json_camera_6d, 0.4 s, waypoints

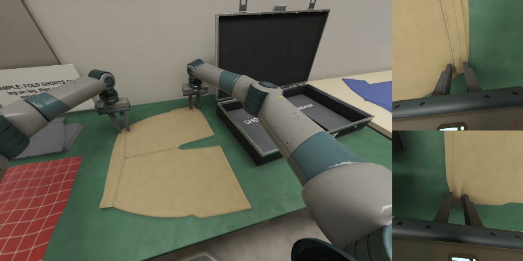R -16 -146 898, -7 52 85, -97 17 -18, 28. L -364 -6 752, 0 73 68, -97 17 -18, 29. Base. Head -14 43. Camera 526, 0 -73 -68
{"right": {"position": [-0.016, -0.146, 0.898], "rotation": [0.239, 0.839, -0.489, -0.969, 0.172, -0.179], "gripper": 0.028}, "left": {"position": [-0.364, -0.006, 0.752], "rotation": [0.249, 0.662, -0.707, -0.968, 0.167, -0.185], "gripper": 0.029}, "base": [0.000, 0.000, 0.000], "head": [-0.252, 0.750]}

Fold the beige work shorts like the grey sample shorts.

{"right": {"position": [-0.023, -0.143, 0.898], "rotation": [0.239, 0.838, -0.490, -0.969, 0.172, -0.178], "gripper": 0.016}, "left": {"position": [-0.356, -0.004, 0.755], "rotation": [0.249, 0.661, -0.708, -0.969, 0.169, -0.183], "gripper": 0.016}, "base": [0.000, 0.000, 0.000], "head": [-0.252, 0.750]}
